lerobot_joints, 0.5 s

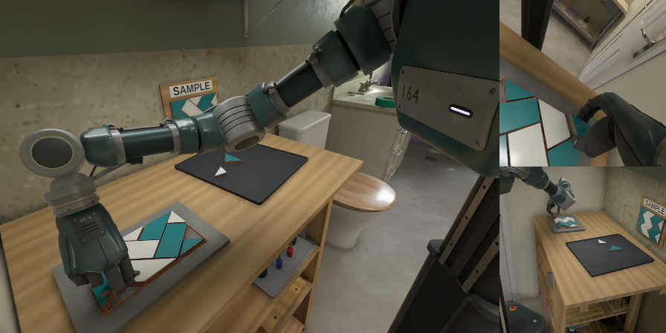R joints 51 12 -51 66 71 -96 -95, 538 9 65, 15 -9 -98, -70 70 -17, 29, tips 15 25 125, 23 69 126, 7 69 126, -10 43 56, -22 41 51. Torso joints 812. Base. Camera 294 263 424, 3 -87 -49, -100 -2 -1
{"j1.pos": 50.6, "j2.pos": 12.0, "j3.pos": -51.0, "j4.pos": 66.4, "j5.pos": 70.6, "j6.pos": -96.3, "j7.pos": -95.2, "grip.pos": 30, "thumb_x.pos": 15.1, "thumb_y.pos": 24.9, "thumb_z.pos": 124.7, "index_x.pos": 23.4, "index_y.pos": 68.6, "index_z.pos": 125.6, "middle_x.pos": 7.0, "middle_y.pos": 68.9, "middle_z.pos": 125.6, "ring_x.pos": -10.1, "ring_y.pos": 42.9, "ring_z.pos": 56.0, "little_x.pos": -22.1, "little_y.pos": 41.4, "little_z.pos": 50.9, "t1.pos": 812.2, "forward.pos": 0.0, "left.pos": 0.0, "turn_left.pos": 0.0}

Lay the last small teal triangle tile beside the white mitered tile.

{"j1.pos": 51.5, "j2.pos": 10.2, "j3.pos": -52.3, "j4.pos": 62.9, "j5.pos": 70.1, "j6.pos": -95.9, "j7.pos": -99.5, "grip.pos": 14, "thumb_x.pos": 15.4, "thumb_y.pos": 33.9, "thumb_z.pos": 123.1, "index_x.pos": 23.1, "index_y.pos": 65.0, "index_z.pos": 124.6, "middle_x.pos": 6.7, "middle_y.pos": 63.3, "middle_z.pos": 123.7, "ring_x.pos": -10.3, "ring_y.pos": 42.9, "ring_z.pos": 55.9, "little_x.pos": -21.4, "little_y.pos": 41.5, "little_z.pos": 51.7, "t1.pos": 812.2, "forward.pos": 0.0, "left.pos": 0.1, "turn_left.pos": 0.0}
